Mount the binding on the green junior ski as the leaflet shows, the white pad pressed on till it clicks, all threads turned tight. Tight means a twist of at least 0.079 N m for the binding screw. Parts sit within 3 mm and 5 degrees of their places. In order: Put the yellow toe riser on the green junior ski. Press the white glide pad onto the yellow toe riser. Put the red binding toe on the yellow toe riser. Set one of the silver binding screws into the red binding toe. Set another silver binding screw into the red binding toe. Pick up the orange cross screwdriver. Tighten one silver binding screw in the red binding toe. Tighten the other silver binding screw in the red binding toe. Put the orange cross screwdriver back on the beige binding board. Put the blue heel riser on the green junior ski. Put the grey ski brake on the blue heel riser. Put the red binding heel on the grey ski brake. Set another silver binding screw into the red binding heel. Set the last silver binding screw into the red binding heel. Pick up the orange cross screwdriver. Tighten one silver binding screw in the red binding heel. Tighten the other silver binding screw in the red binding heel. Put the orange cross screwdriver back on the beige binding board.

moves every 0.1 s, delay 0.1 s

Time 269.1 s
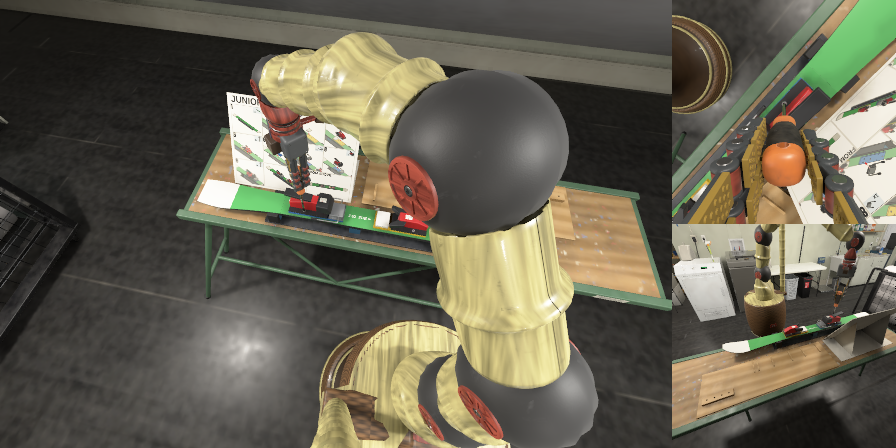C563 R473654364501600501445500584031e523540282

R502502498501492500500
R501501499501522500500
R500500499500545500500
R500500500500556500500
R501500500500559500500
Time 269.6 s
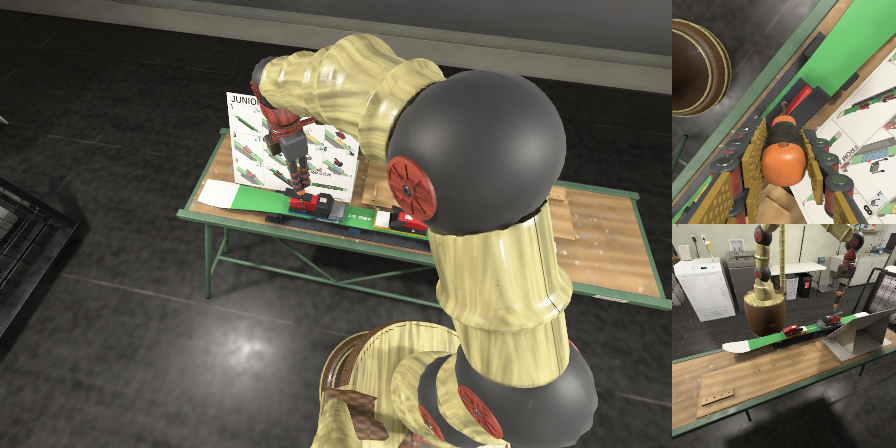C563 R473654364502600501457500590031e523540283

R501500500500559500500
R502500499500559500500
R502500499501559500500
R502500499501559500500
R502500499500559500500
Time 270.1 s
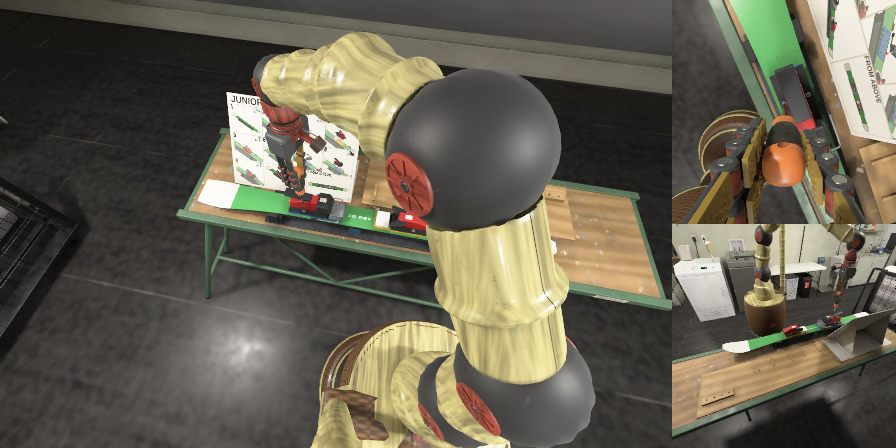C563 R473655365501600499560500580031e523541283

R502500499500559500500
R502500499500559500500
R502500499500559500500
R502500498500559500500
R502500498500559500500
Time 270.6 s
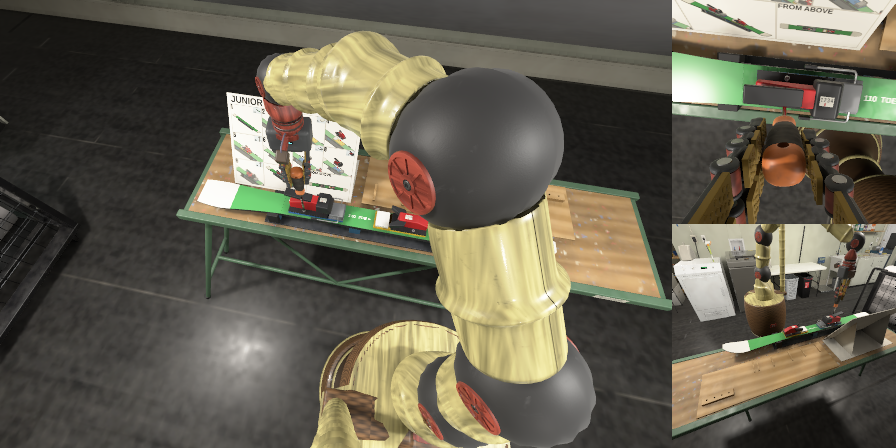C563 R474655365499600499599501484031e523541284

R502500498500559500500
R502500498500559500500
R502500497500559500500
R502500497500559500500
R502500497500559500500
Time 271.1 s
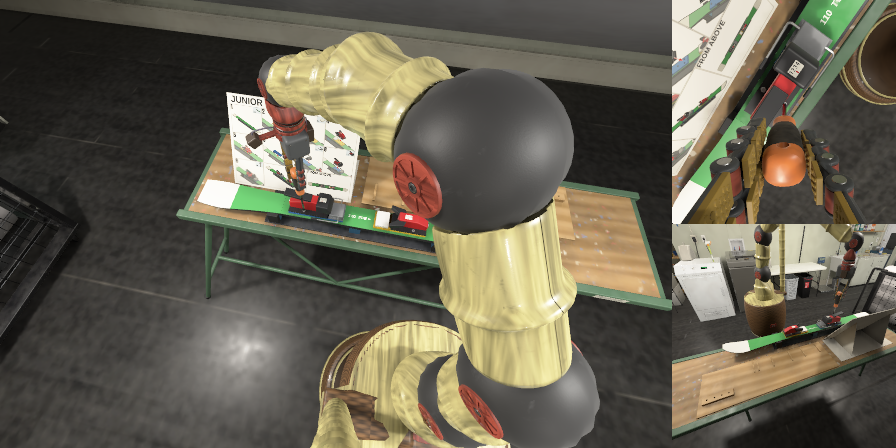C563 R474655364498600500532501405031e524540283

R501500497500559500500
R501500498500559500500
R501500498500555500500
R501498498500535500500
R501496498500509500500
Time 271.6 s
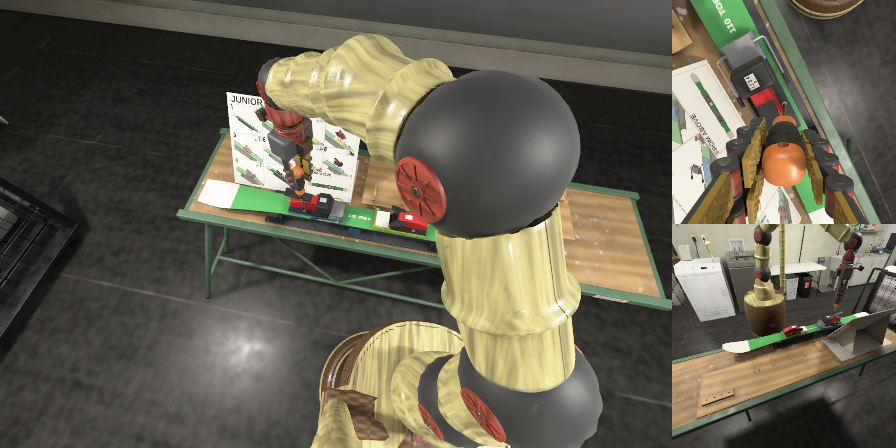C563 R474655364499600502435501424031e524540282

R501495499500478500500
R501496499500455500500
R501497499500444500500
R501498500500442500500
R501498500500441501500
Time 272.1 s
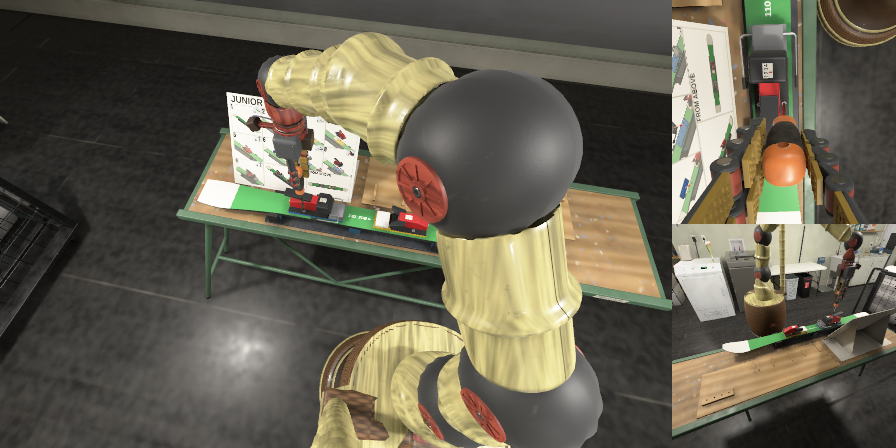C563 R474654364499600501492501400031e524539281

R501498500500441501500
R501498499500442500500
R501498499500442500500
R500498499500441500500
R500498499500441500500
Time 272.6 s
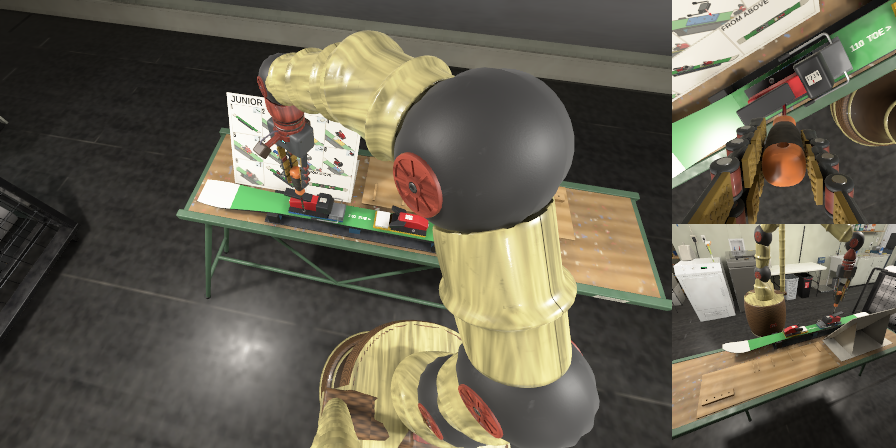C563 R474654364498600499578501437031e524540282

R500498499500442500500
R500498499500442500500
R500498499500441500500
R500498499500441500500
R501498498500442500500
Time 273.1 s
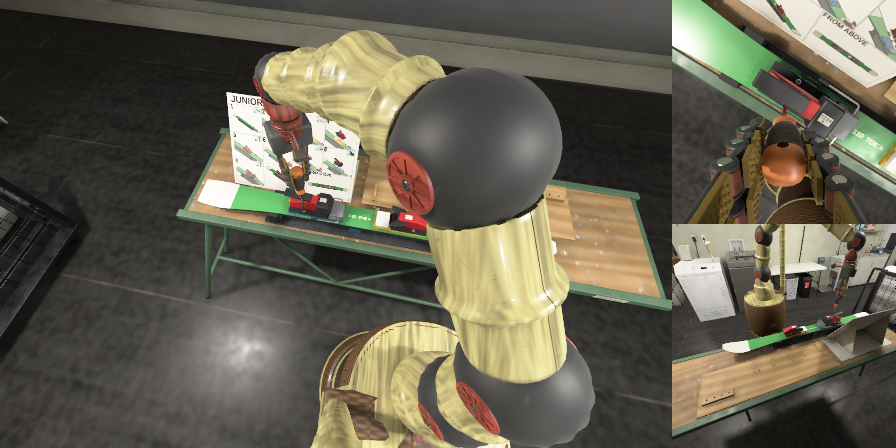C563 R474654365500600499587500550031e523541283

R501498497500442501500
R500498497500441501500
R500497498500441500500
R501498498501441500500
R501498498500442500500
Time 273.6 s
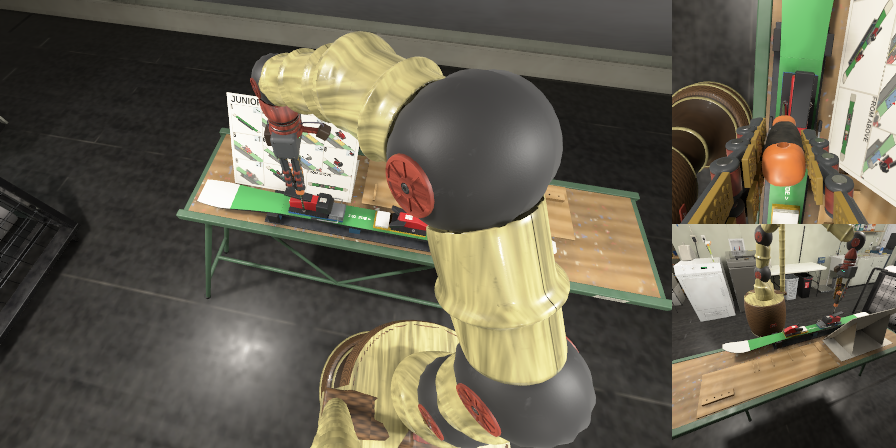C563 R473654364502600500496500600031e523540283

R502498498500442500500
R502498498500445500500
R502498498500465501500
hold
R501498498500498500500
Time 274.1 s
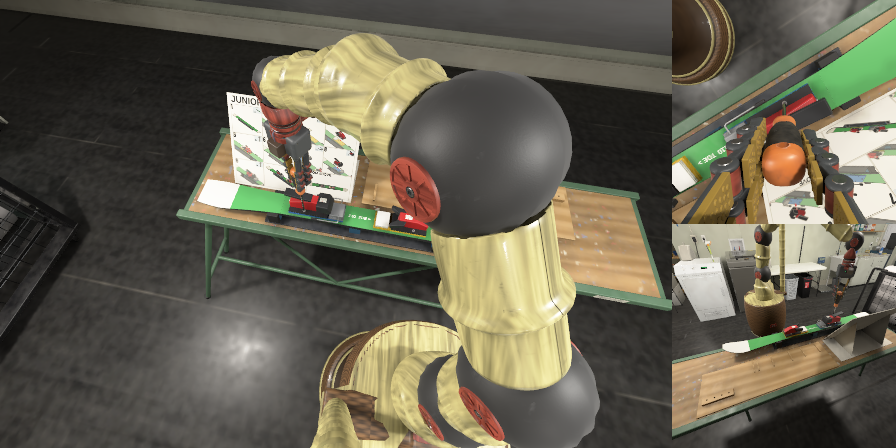C563 R474654364501600501423500563031e523540282

hold
hold
R501500499
R501502499500504500500
R501501499500524500500
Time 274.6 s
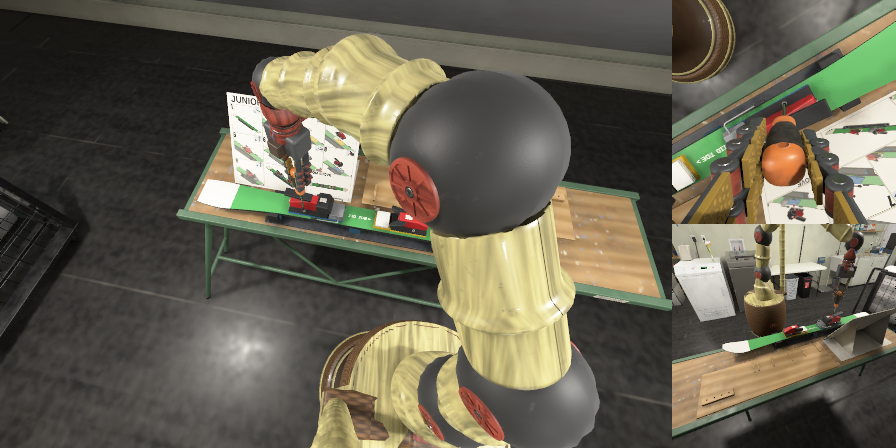C563 R473655364501600501423500563031e523540282

R501500499500546500500
R501500500500557500500
R501500500500559500500
R501500499500559500500
R501500499500559500500
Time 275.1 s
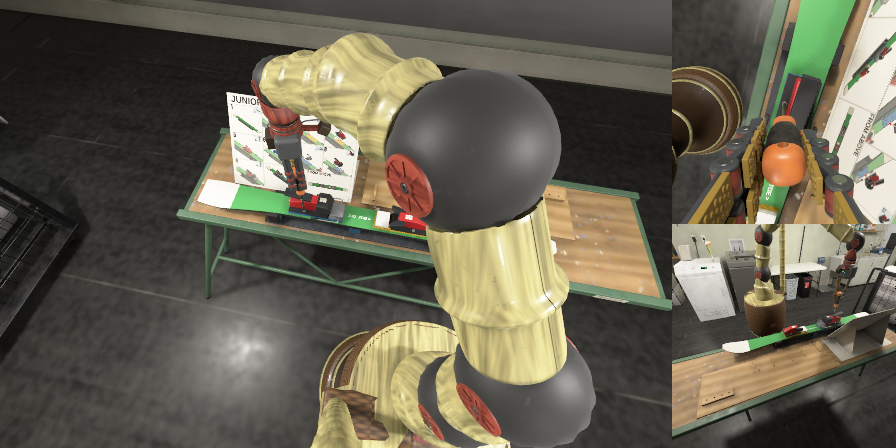C563 R473655364501600500499500600031e523541283

R501500499500559500500
R502500499500559500500
R502500499500559500500
R502500499500560500500
R502500499500560500500
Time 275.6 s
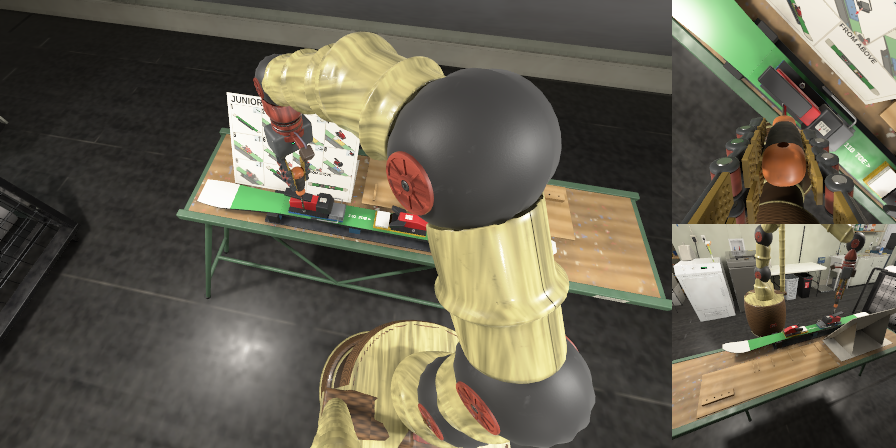C563 R474655365500600499588500548031e523541284

R502500499500559500500
R502500498500559500500
R502500498500559500500
R502500498500559500500
R502500498500559500500
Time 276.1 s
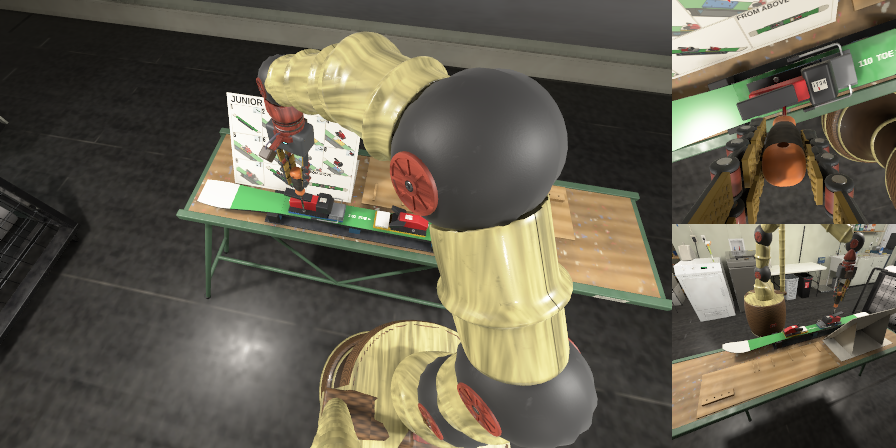C563 R474655365499600499589501454031e524540283

R502500497500560500500
R502500497500560500500
R501500497500559500500
R501500498500559500500
R501500498500559500500
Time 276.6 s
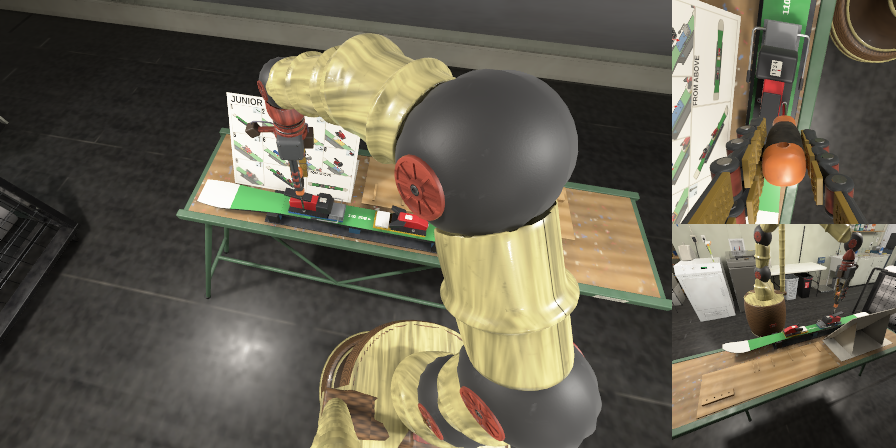C563 R474655364498600501489501401031e524540282

R501500498500555500500
R501498498500535500500
R501496498500510500500
R501495498500479500500
R501496499500455500500
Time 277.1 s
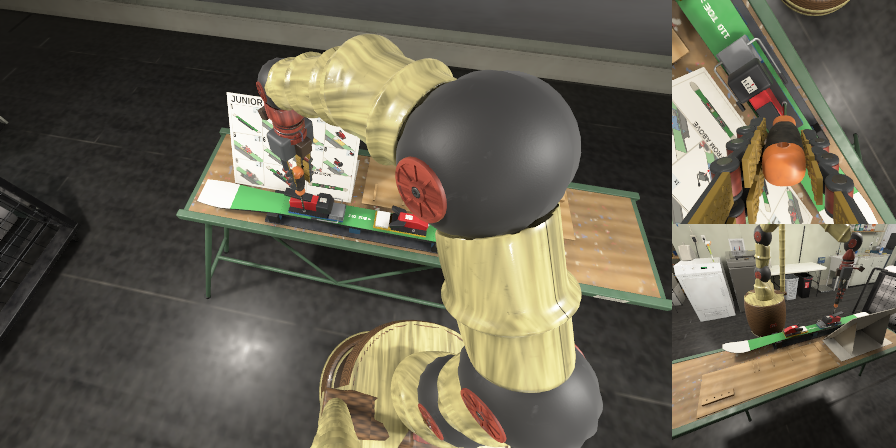C563 R474654364499600502437501423031e524539281

R501497500500444500500
R501498500500442501500
R501498500500441501500
R502498499500441500500
R501498499500442500500
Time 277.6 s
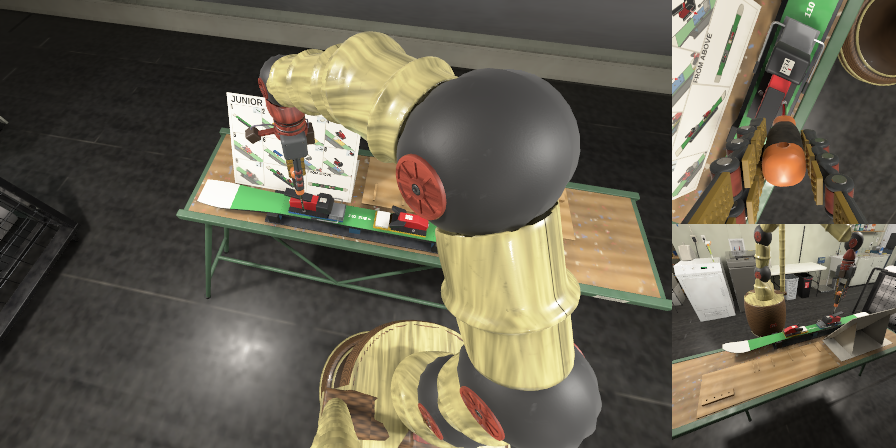C563 R474654364498600500535501406031e524540282

R500498499500442500500
R500498500500441500500
R500498500500441500500
R500498499500442500500
R500498498500442500500
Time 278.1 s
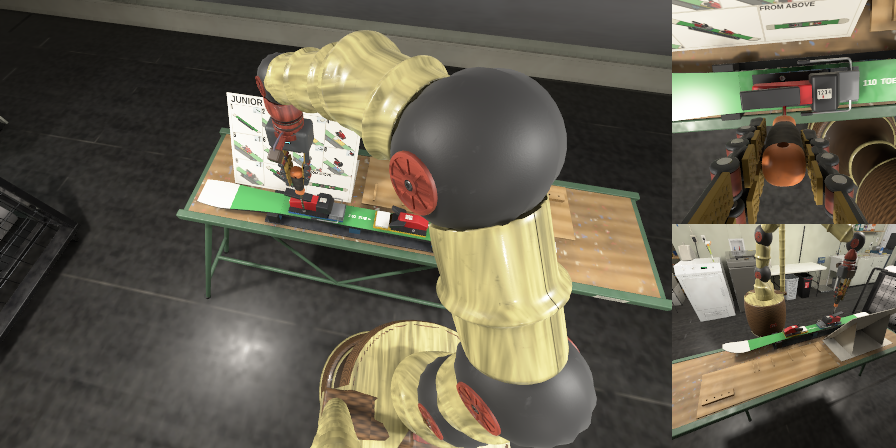C563 R474654365499600499599501487031e524540283

R500498498500441500500
R500498498500441501500
R500498498500442501500
R501498498500442500500
R501498498500441500500
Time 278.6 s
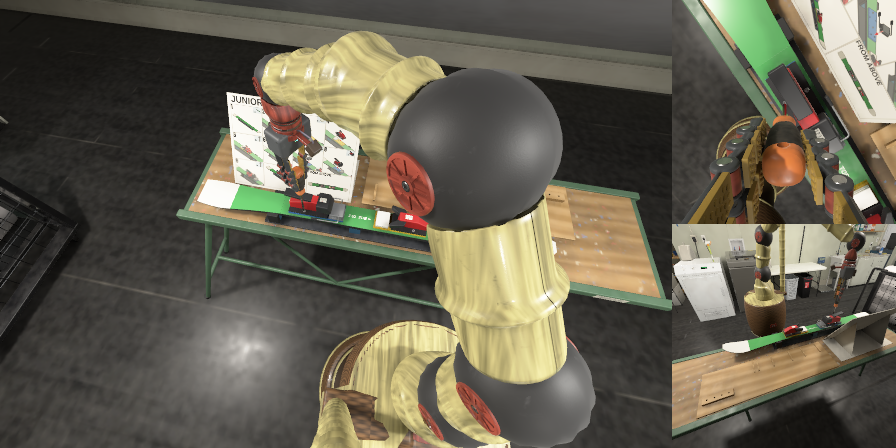C563 R473654364500600499566501575031e523540283

R500498498500441500500
R501498498500442500500
R501498498501442500500
R502498498500441501500
R502498497500445500500
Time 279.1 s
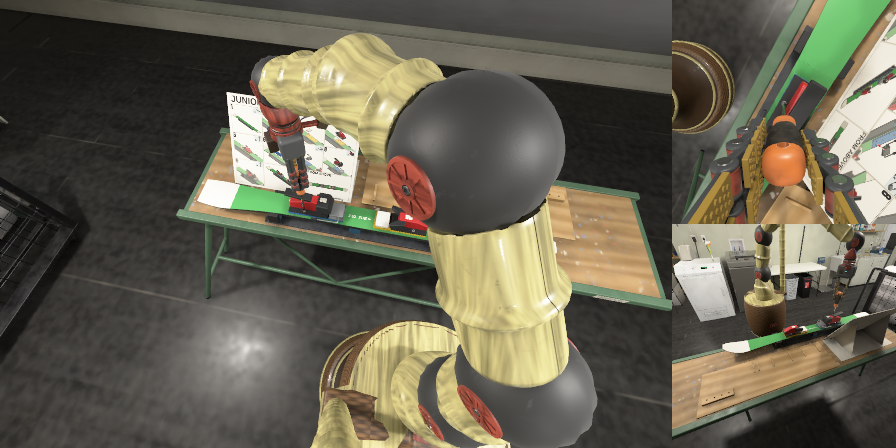C563 R473654364502600501455500589031e523540282

R502500498500466500500
R501502498500491500500
R501501499500522500500
R500500499500546500500
R501500500500557500500
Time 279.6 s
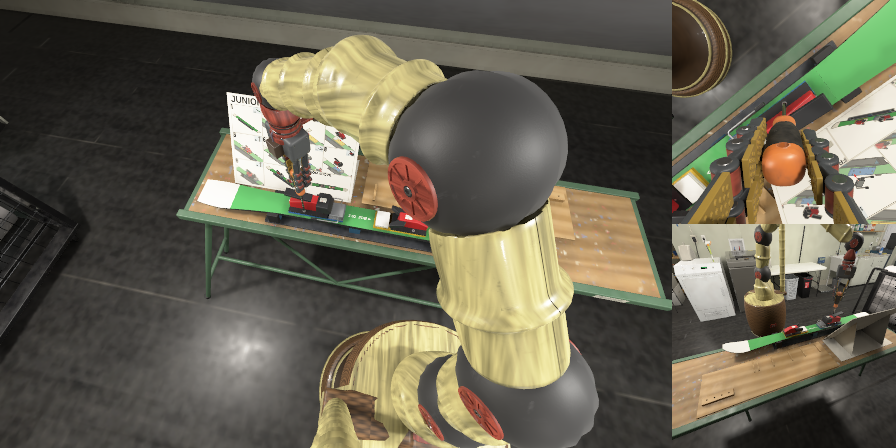C563 R473655364501600501432500573031e523540282

R501500500500559500500
R501500500500559500500
R501500499500559500500
R502500499501560500500
R502500499500560500500
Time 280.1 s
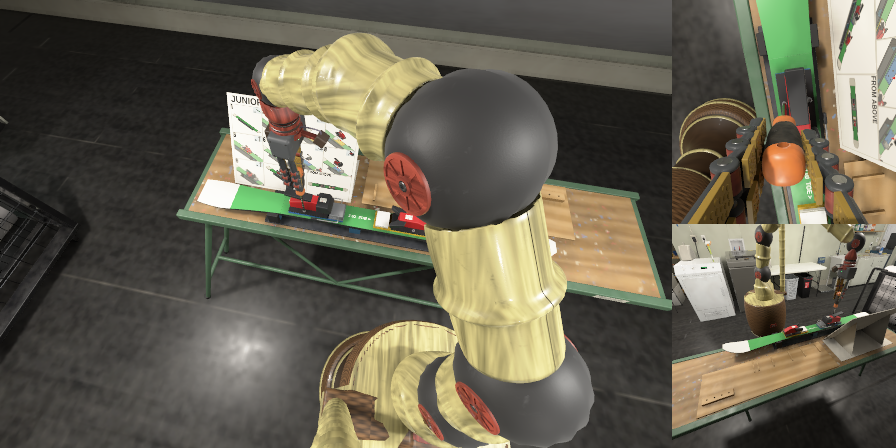C563 R473655364501600499541500591031e523541284

R502500499500560500500
R502500499500559500500
R502500499500559500500
R502500499500560500500
R502500498500560500500
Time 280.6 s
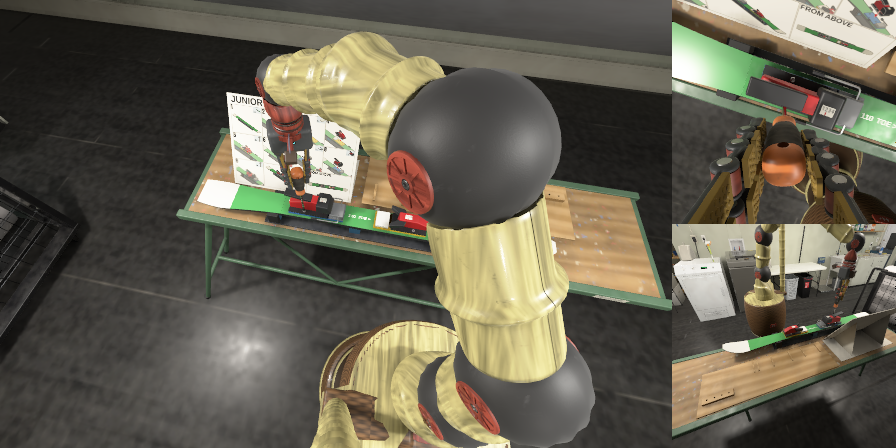C563 R474655365499600499600501506031e523541284

R502500498500559500500
R502500498500559500500
R502500498500560500500
R502500497500560500500
R502500497500559500500
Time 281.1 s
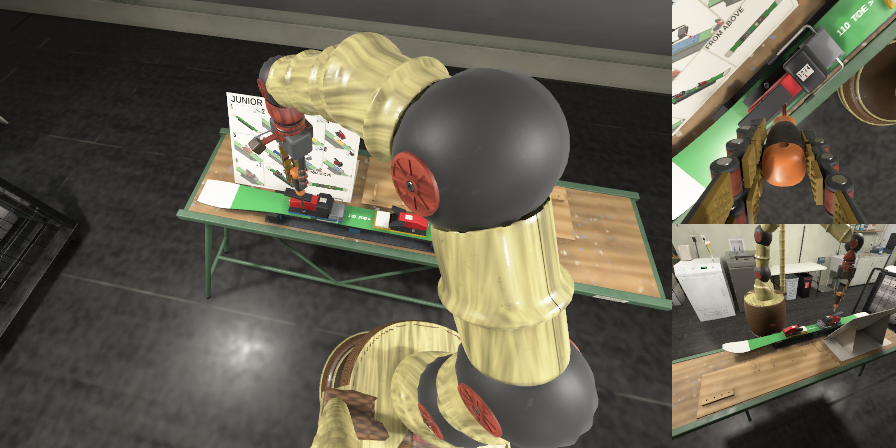C563 R474655365498600500551501414031e524540283

R501500497500559500500
R501500497500560500500
R501500497500560500500
R501500498500555500500
R501500498500535500500
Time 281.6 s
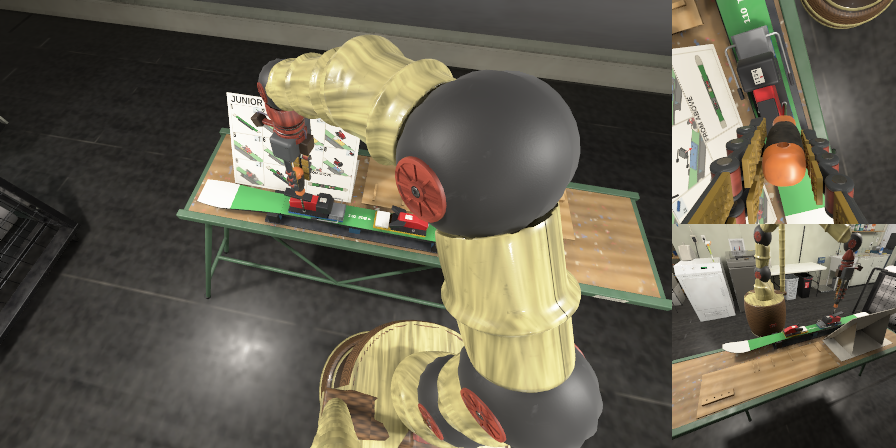C563 R474655364499600502449501414031e524540282

R501500498500514500500
hold
hold
R501498499
R501496499500496500500
R501496499500476500500
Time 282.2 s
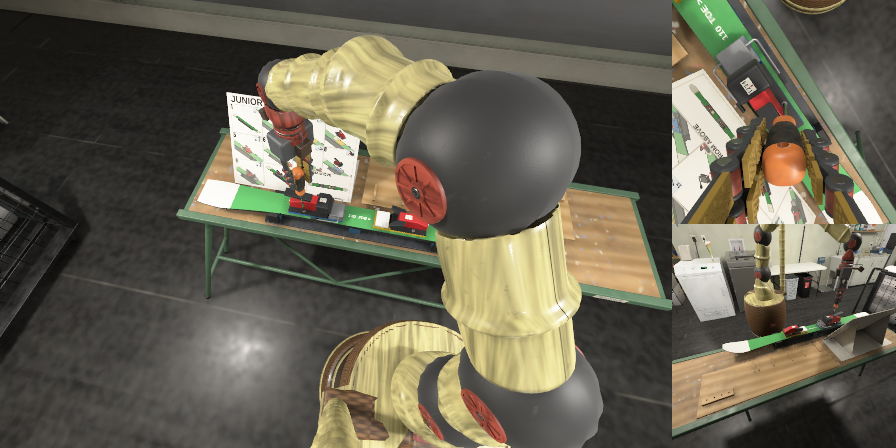C563 R474655364499600502432501427031e524540281

R501496499500454500500
R501497499500444500500
R501498500500442500500
R501498500500442500500
R501498500500442500500
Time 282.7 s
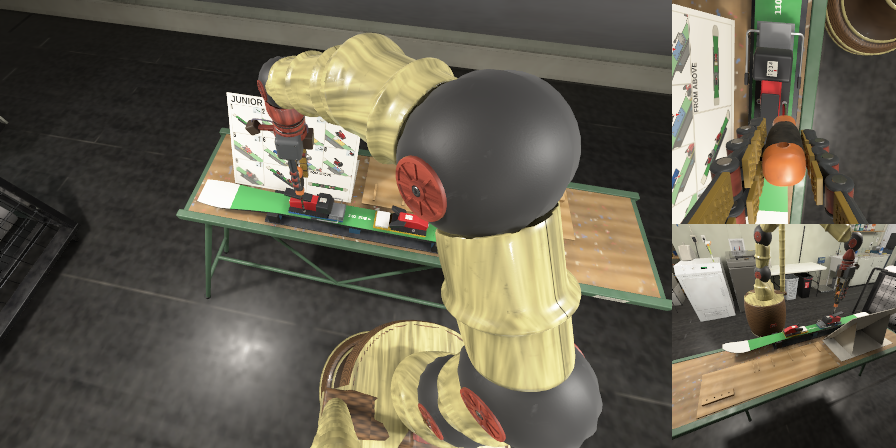C563 R474655364498600501503501400031e524540282

R501498499500441500500
R501498499500441500500
R501497499500442500500
R500498499500442500500
R500498499500441500500
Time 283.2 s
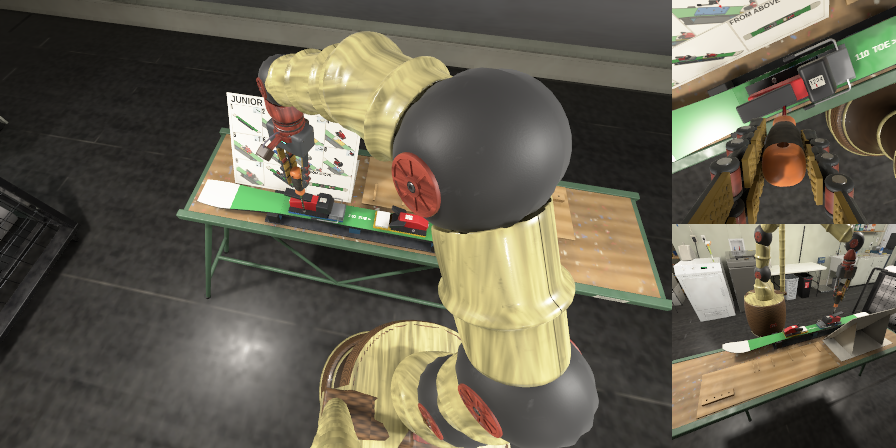C563 R474654364499600500584501446031e524540283

R500498499500441500500
R500498499500441500500
R500498498500441500500
R500498498500442500500
R500498498500442500500
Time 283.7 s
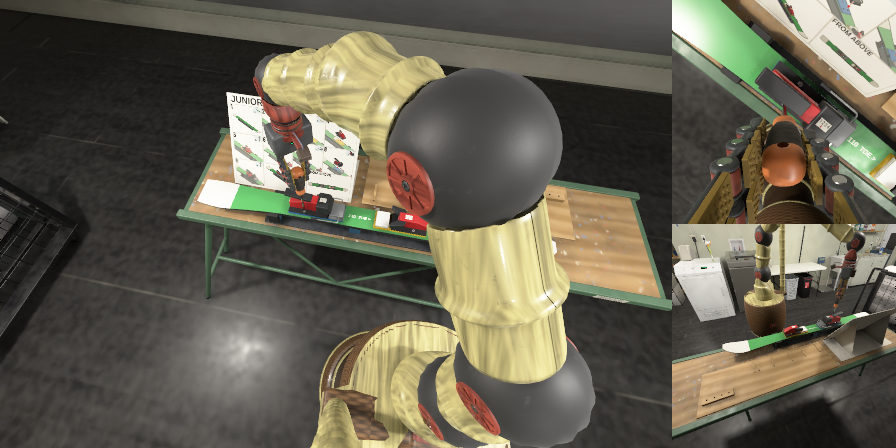C563 R474655364500600499581500559031e523541283

R501498498500441500500
R501498498500441500500
R501498498500442500500
R501498497500442500500
R501498497500441500500
